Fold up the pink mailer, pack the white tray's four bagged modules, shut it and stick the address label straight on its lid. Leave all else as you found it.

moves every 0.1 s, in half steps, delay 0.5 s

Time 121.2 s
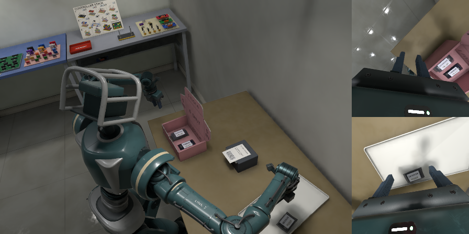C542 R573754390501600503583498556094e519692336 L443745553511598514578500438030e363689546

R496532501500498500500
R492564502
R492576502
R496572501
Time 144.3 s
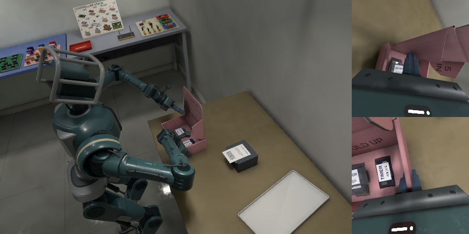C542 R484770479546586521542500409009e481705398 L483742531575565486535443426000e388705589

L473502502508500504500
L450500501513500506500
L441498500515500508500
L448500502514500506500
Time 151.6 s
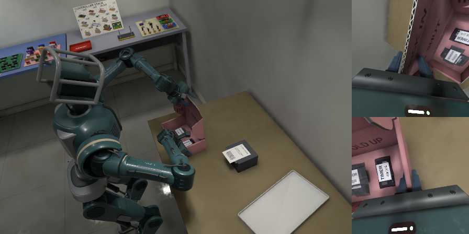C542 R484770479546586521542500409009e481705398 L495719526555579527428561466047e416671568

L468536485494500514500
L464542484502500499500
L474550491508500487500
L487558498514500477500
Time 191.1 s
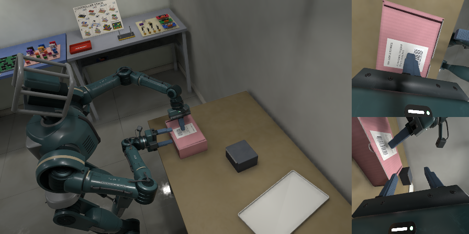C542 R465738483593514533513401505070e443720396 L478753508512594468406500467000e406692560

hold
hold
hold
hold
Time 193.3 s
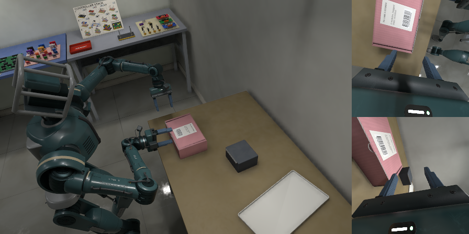C542 R465738483593514533513401505070e443721396 L456734534511594468406500467069e381685579

hold
hold
hold
hold
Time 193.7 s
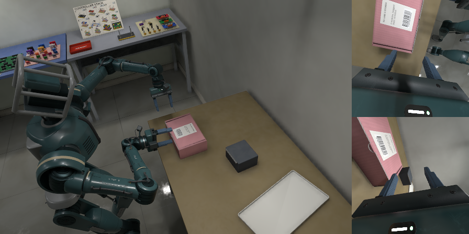C542 R465738483593514533513401505070e443721396 L456735534511594468406500467069e381685579

hold
hold
hold
hold
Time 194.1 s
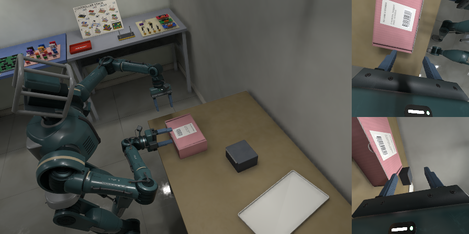C542 R465738483593514533513401505070e443721396 L456735534511594468406500467069e382685579

done
